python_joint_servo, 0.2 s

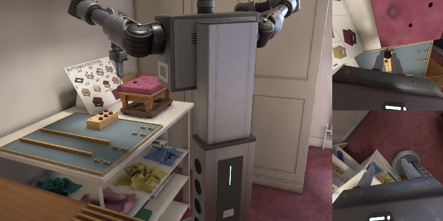R joints 125 57 -124 121 -78 14 39, 429 -398 253, 0 0 -100, -93 -36 0, 75. L joints 114 30 -118 98 -72 18 88, 546 258 242, -1 0 -100, -93 -37 1, 20. Torso joints 775. Base. Camera -1023 529 575, 89 -30 -33, -33 -94 -3
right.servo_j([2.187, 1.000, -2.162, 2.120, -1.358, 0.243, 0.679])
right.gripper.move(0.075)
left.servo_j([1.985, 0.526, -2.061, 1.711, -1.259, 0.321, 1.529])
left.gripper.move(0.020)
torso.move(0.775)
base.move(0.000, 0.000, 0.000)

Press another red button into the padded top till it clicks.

right.servo_j([2.187, 1.002, -2.162, 2.118, -1.358, 0.244, 0.677])
left.servo_j([1.969, 0.377, -2.046, 1.532, -1.274, 0.387, 1.462])
left.gripper.move(0.011)
